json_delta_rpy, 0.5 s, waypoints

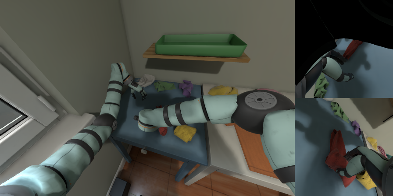R 509 82 764, -3 1 -100, 91 -41 -3, 17, tips 13 23 104, 18 53 106, 3 52 105. L 624 238 842, 0 0 -100, 0 100 0, 40, tips 13 -13 104, 18 -65 105, 4 -66 105. Base. Head 17 29. Camera 218 28 1259, 68 26 -68, 29 -96 -8

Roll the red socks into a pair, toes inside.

{"right": {"position": {"x": -6.4, "y": 3.7, "z": 2.0}, "rotation": {"roll": 1.5, "pitch": 3.0, "yaw": 2.2}, "grip": 0.17, "thumb": {"thumb_x": 0.1, "thumb_y": 1.8, "thumb_z": 0.1}, "index": {"index_x": -0.2, "index_y": -0.8, "index_z": 0.0}, "middle": {"middle_x": 0.0, "middle_y": -1.2, "middle_z": 0.1}}, "left": {"thumb": {"thumb_x": 0.2, "thumb_y": 0.0, "thumb_z": 0.0}, "index": {"index_x": 0.0, "index_y": 0.7, "index_z": 0.0}, "middle": {"middle_x": 0.0, "middle_y": -0.1, "middle_z": 0.0}}}
